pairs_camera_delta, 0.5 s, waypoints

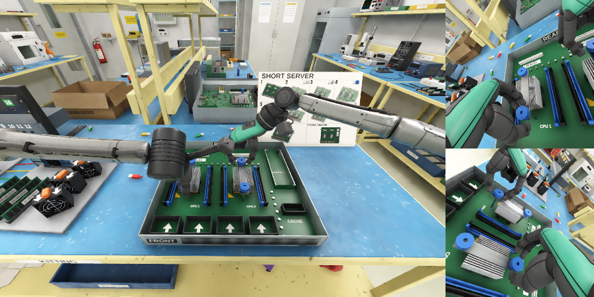R 58 35 527, 1 79 61, -99 -8 12, 31, tips 15 24 124, 24 69 125, 6 69 125, -10 41 65, -22 39 58. L -101 100 447, 2 79 61, 37 56 -74, 30, tips 15 -24 124, 24 -69 125, 6 -69 125, -10 -40 64, -22 -39 59. Base. Camera 434, 0 -79 -61

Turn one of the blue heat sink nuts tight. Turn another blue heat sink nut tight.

R: position x=+2 y=+1 z=+2 rotation rx=+0.2 ry=-25.9 rz=-19.5 grip=-1 thumb thumb_x=+0 thumb_y=+1 thumb_z=+0 index index_x=+0 index_y=+0 index_z=+0 middle middle_x=+0 middle_y=+0 middle_z=+0 ring ring_x=+0 ring_y=+0 ring_z=+1 little little_x=+1 little_y=+0 little_z=+1 | L: position x=+0 y=+1 z=+2 rotation rx=-1.0 ry=-26.1 rz=-19.7 grip=-1 thumb thumb_x=+0 thumb_y=-1 thumb_z=+0 index index_x=+0 index_y=+0 index_z=+0 middle middle_x=+0 middle_y=+0 middle_z=+0 ring ring_x=+0 ring_y=+0 ring_z=+2 little little_x=+0 little_y=+0 little_z=+0 | base forward=+0 left=+0 turn_left=+0.0
